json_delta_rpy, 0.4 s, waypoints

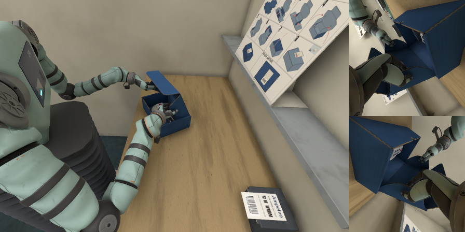R 517 -112 942, 97 -1 -25, 1 100 0, 0, tips 12 36 102, 14 46 104, 3 46 104. L 519 113 942, 97 -1 -25, 1 100 0, 0, tips 13 -35 102, 15 -45 104, 3 -45 104. Base. Camera 238 -569 1405, 37 63 -68, 87 -48 3

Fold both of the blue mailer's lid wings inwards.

{"right": {"position": {"x": -9.2, "y": 0.1, "z": -16.0}, "rotation": {"roll": -0.2, "pitch": -9.1, "yaw": -0.3}, "thumb": {"thumb_x": 3.8, "thumb_y": 18.0, "thumb_z": -8.6}, "index": {"index_x": 2.3, "index_y": -13.9, "index_z": -6.1}, "middle": {"middle_x": 0.4, "middle_y": -4.6, "middle_z": -2.0}}, "left": {"position": {"x": -9.2, "y": 0.3, "z": -15.9}, "rotation": {"roll": 0.3, "pitch": -9.1, "yaw": -0.1}, "thumb": {"thumb_x": 2.9, "thumb_y": -17.9, "thumb_z": -8.6}, "index": {"index_x": 1.8, "index_y": 13.9, "index_z": -6.4}, "middle": {"middle_x": 0.4, "middle_y": 3.9, "middle_z": -1.7}}, "base": {"forward": 0.1, "left": 0.0, "turn_left": 0.0}}
